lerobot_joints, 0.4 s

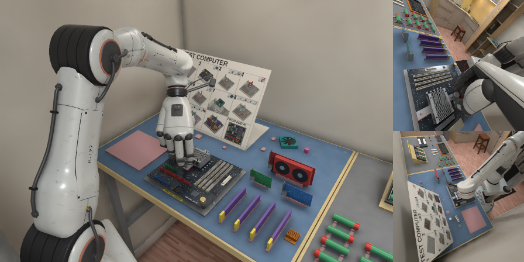R joints -33 25 94 -51 119 123, 469 192 75, 0 1 -100, -62 -78 -1, 13, tips 14 50 174, 34 82 177, 8 87 179, -14 61 79, -31 60 72. Torso joints 406. Base. Camera 65 -424 667, 49 67 -56, 79 -61 -4
{"j1.pos": -32.8, "j2.pos": 25.0, "j3.pos": 93.5, "j4.pos": -51.1, "j5.pos": 118.9, "j6.pos": 123.0, "grip.pos": 10, "thumb_x.pos": 14.2, "thumb_y.pos": 49.8, "thumb_z.pos": 174.3, "index_x.pos": 34.0, "index_y.pos": 81.9, "index_z.pos": 177.2, "middle_x.pos": 8.4, "middle_y.pos": 86.9, "middle_z.pos": 178.7, "ring_x.pos": -14.0, "ring_y.pos": 60.9, "ring_z.pos": 79.1, "little_x.pos": -31.2, "little_y.pos": 59.6, "little_z.pos": 71.9, "t1.pos": 405.6, "forward.pos": 0.0, "left.pos": 0.0, "turn_left.pos": 0.0}

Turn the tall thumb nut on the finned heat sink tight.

{"j1.pos": -41.2, "j2.pos": 12.8, "j3.pos": 110.8, "j4.pos": -60.0, "j5.pos": 94.1, "j6.pos": 104.7, "grip.pos": 7, "thumb_x.pos": 14.2, "thumb_y.pos": 50.3, "thumb_z.pos": 174.3, "index_x.pos": 32.8, "index_y.pos": 76.0, "index_z.pos": 174.9, "middle_x.pos": 8.3, "middle_y.pos": 86.7, "middle_z.pos": 178.7, "ring_x.pos": -14.7, "ring_y.pos": 60.8, "ring_z.pos": 79.3, "little_x.pos": -30.6, "little_y.pos": 59.5, "little_z.pos": 71.9, "t1.pos": 405.6, "forward.pos": 0.0, "left.pos": -0.2, "turn_left.pos": 0.0}
